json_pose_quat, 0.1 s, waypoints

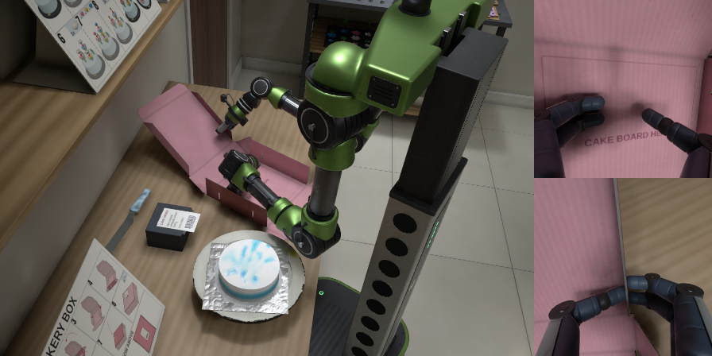R 644 -116 76, 52 -1 -85, -1 -100 0, 0, tips 0 -3 126, 12 12 130, -12 11 131. L 453 19 11, 23 -23 -95, -7 -97 22, 44, tips 0 32 129, 12 -30 131, -12 -30 130. Base. Camera -281 1068 1221, 38 -63 -68, -83 -56 5
{"right": {"position": [0.644, -0.116, 0.076], "rotation": [0.002, 0.962, -0.004, 0.272], "gripper": 0.000, "thumb": [0.000, -0.003, 0.126], "index": [0.012, 0.012, 0.130], "middle": [-0.012, 0.011, 0.131]}, "left": {"position": [0.453, 0.019, 0.011], "rotation": [0.112, 0.986, -0.020, 0.120], "gripper": 0.044, "thumb": [0.000, 0.032, 0.129], "index": [0.012, -0.030, 0.131], "middle": [-0.012, -0.030, 0.130]}, "base": [0.000, 0.000, 0.000]}

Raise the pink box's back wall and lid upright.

{"right": {"position": [0.615, -0.113, 0.106], "rotation": [0.002, 0.913, -0.004, 0.409], "thumb": [0.000, 0.003, 0.120], "index": [0.012, 0.003, 0.125], "middle": [-0.012, 0.000, 0.125]}, "left": {"position": [0.452, 0.018, 0.002], "rotation": [0.122, 0.985, -0.020, 0.116], "gripper": 0.048, "index": [0.012, -0.031, 0.131], "middle": [-0.012, -0.038, 0.137]}, "base": [0.000, 0.000, -0.001]}
